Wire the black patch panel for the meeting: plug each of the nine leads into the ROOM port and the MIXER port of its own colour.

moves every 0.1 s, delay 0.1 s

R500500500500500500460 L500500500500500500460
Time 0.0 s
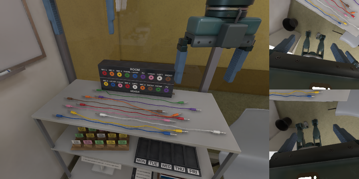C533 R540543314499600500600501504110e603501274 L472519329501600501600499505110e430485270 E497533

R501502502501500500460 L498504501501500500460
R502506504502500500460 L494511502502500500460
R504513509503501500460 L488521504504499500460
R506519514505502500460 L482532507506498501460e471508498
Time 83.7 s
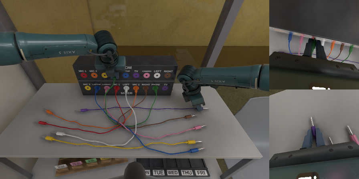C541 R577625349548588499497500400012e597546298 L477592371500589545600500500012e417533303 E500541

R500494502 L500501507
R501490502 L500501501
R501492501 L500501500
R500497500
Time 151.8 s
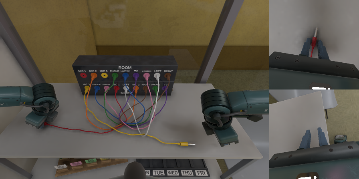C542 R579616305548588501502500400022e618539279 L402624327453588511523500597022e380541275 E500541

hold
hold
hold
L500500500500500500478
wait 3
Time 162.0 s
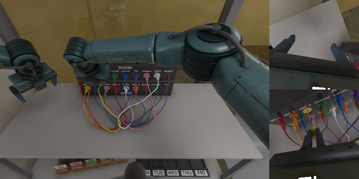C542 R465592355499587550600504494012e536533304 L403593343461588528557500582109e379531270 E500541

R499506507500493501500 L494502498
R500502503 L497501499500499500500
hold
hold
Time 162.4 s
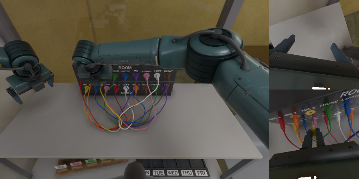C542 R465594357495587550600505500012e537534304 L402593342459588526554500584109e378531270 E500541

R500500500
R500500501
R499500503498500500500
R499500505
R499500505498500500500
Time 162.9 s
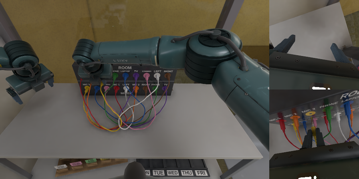C542 R465594358496588548600505500012e537534304 L402593342459588526554500584109e378531270 E500541

R500499505
R500499505
R500500505
R500501505
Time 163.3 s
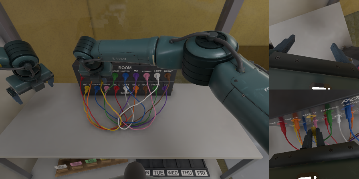C542 R464594360496588547600505500012e536535304 L402593342459588526554500584109e378531270 E500541

R500501505
R500501505 L500500500
hold
R500501500500500500500
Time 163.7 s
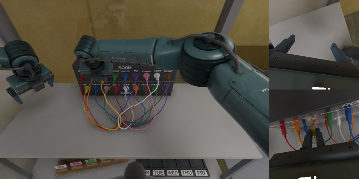C542 R465594362496588547600505500012e535536304 L402593342459588526554500584109e378531270 E500541

hold
R500501500
R500501504
R500501509
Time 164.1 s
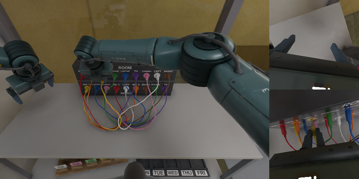C542 R465594362496588548600505500012e534536304 L402593342459588526554500584109e378531270 E500541

R500500513
R500500517
R500500520
R500500522
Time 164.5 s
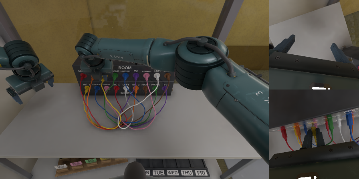C542 R464594365496589545600504499013e532537304 L402593342459587527554500584109e378531271 E500541

R500500522
hold
R500500509
R500500502
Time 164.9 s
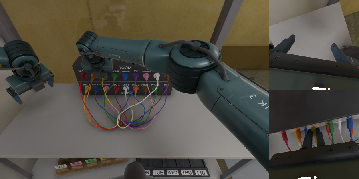C542 R464594368497590544600504499013e529539303 L402593342459587527554500584109e378531271 E500541

R500500500
hold
hold
R499500509
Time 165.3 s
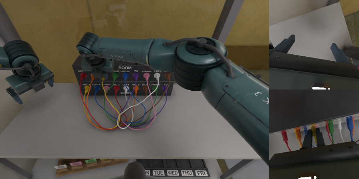C542 R465594367496588547600505500012e532538303 L402593342459588526554500584109e378531270 E500541

R499500515
R500500517
hold
hold
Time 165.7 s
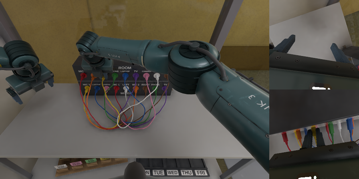C541 R464594369497589545600504499012e528539303 L402593342459587527554500584109e378531271 E500541

R500501506
R500501500
R500501498
hold
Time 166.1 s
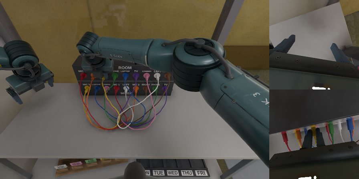C542 R465594367496588546600505500012e531538303 L402593342459588526554500584109e378531270 E500541

hold
R500500500500500500500
hold
hold
hold
R500500500
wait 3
R500500500500500500510
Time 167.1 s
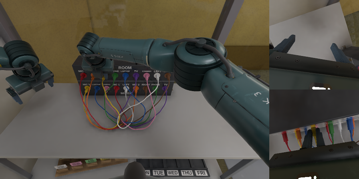C542 R465594368495588547600505500012e531538303 L402593342459588526554500584109e378531270 E500541

hold
hold
hold
hold
R500497498
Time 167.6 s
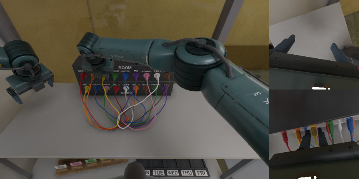C542 R465594368495588547600505500022e531538303 L402593342459588526554500584109e378531270 E500541

R500492495
R502485487501500499500
R505480479501500499540
R512478471500500499540
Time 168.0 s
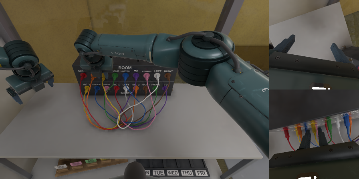C542 R465589364496588548600504500022e533535303 L402593342459588526554500584109e378531270 E500541

R519478465500500499540
R526480463500500498540
R532482464500500498540
R535483466499501498540
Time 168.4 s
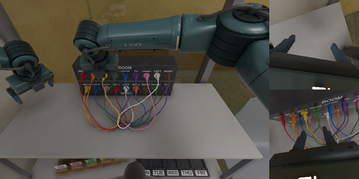C542 R474580349498587548600503500054e546525305 L402593342460588526554500584109e378531270 E500541

R535484467499501498540
R530486472499500498540
R522490480500500498533
R512495489
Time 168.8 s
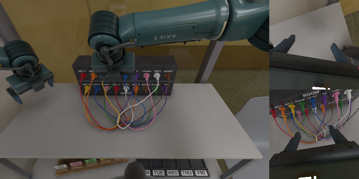C542 R487573337499587549600500500090e561517303 L402593342459588526554500584109e378531270 E500541

R505499495
R501500499499500500500
hold
hold
